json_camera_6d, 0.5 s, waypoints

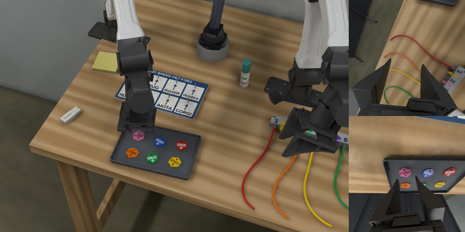R -94 35 1476, -2 83 56, 100 4 -3, 41. L 268 68 1341, -38 78 49, 7 -51 86, 75. Camera 1186, 0 -65 -76
{"right": {"position": [-0.094, 0.035, 1.476], "rotation": [0.046, -0.562, 0.826, 0.999, 0.044, -0.026], "gripper": 0.041}, "left": {"position": [0.268, 0.068, 1.341], "rotation": [-0.924, -0.357, -0.134, 0.071, -0.506, 0.859], "gripper": 0.075}}

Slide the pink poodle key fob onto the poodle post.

{"right": {"position": [-0.099, 0.051, 1.487], "rotation": [0.042, -0.565, 0.824, 0.999, 0.028, -0.031], "gripper": 0.041}, "left": {"position": [0.268, 0.068, 1.341], "rotation": [-0.924, -0.358, -0.134, 0.071, -0.506, 0.859], "gripper": 0.075}}
